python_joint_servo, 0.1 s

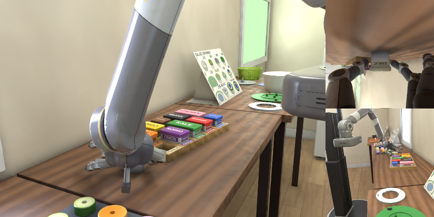R joints -64 58 -7 102 141 -68 -92, 489 273 897, 56 -60 -57, 76 65 6, 63, tips 0 -44 176, 30 116 164, 0 43 178, -30 118 163. Torso joints 857. Base. Camera -97 770 1220, 67 -70 -24, -72 -69 -2
arm.servo_j([-1.119, 1.020, -0.128, 1.787, 2.454, -1.179, -1.599])
arm.gripper.move(0.063)
arm.move_thumb(0.000, -0.044, 0.176)
arm.move_index(0.030, 0.116, 0.164)
arm.move_middle(0.000, 0.043, 0.178)
arm.move_ring(-0.030, 0.118, 0.163)
torso.move(0.857)
base.move(0.000, 0.000, 0.000)

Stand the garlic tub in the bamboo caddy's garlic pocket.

arm.servo_j([-1.127, 0.995, -0.120, 1.794, 2.474, -1.202, -1.603])
arm.gripper.move(0.065)
arm.move_index(0.030, 0.124, 0.158)
arm.move_ring(-0.030, 0.123, 0.158)
